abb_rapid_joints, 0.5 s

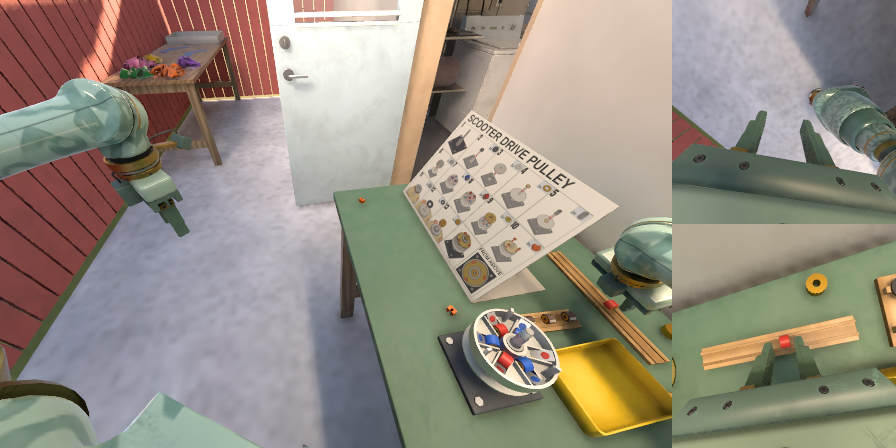R joints 69 46 -67 77 74 -104 -56, 599 -429 54, 25 -43 -87, -88 -47 -2, 29. L joints 67 90 -54 117 131 -116 -134, 369 450 182, 1 1 -100, -34 -94 -1, 48. Torso joints 323. Base. Camera 149 28 522, 67 25 -70, 35 -94 0
T_ROB_R: MoveAbsJ [68.7,46.1,-66.7,77.2,73.6,-104.3,-55.6], vmax, fine, tool0;
T_ROB_R: g_MoveTo 28.9;
T_ROB_L: MoveAbsJ [66.8,89.6,-53.7,116.8,130.7,-116.4,-134.1], vmax, fine, tool0;
T_ROB_L: g_MoveTo 47.7;
Set_torso [322.6];
Set_base [0.0,0.0,0.0];

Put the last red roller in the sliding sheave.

T_ROB_R: MoveAbsJ [67.1,45.1,-67.1,73.6,70.4,-99.4,-58.5], vmax, fine, tool0;
